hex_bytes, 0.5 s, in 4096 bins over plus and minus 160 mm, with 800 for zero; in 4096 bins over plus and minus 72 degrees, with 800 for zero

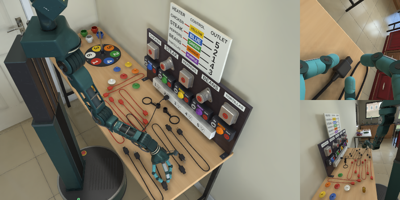R 98 1255 598, 29 63 -72, -69 -39 -61, 39, tips 0 -28 152, 24 14 152, -24 14 152. Base. Camera 1308, 1 73 68, 100 -1 0

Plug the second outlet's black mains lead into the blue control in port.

6EA7D89497F3806800BC6800800800800800800800800800800800800
